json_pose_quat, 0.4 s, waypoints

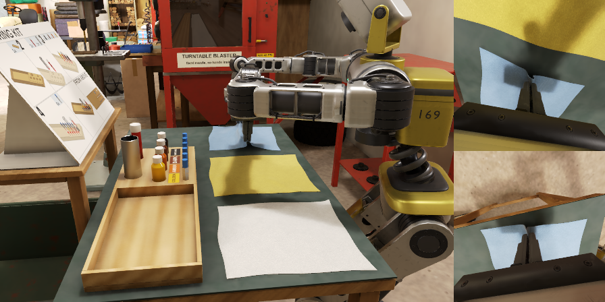R 474 -324 35, -3 8 -100, -93 -36 0, 2. L 406 -133 37, 6 -16 -99, 94 35 0, 2. Base. Camera 179 997 453, 24 -90 -37, -97 -25 -1
{"right": {"position": [0.474, -0.324, 0.035], "rotation": [0.025, -0.822, 0.567, 0.036], "gripper": 0.002}, "left": {"position": [0.406, -0.133, 0.037], "rotation": [0.071, 0.567, 0.819, -0.047], "gripper": 0.002}, "base": [0.000, 0.000, 0.000]}

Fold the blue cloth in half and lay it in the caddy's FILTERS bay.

{"right": {"position": [0.475, -0.325, 0.043], "rotation": [0.021, -0.822, 0.567, 0.037], "gripper": 0.000}, "left": {"position": [0.406, -0.132, 0.044], "rotation": [0.070, 0.567, 0.819, -0.046], "gripper": 0.004}}
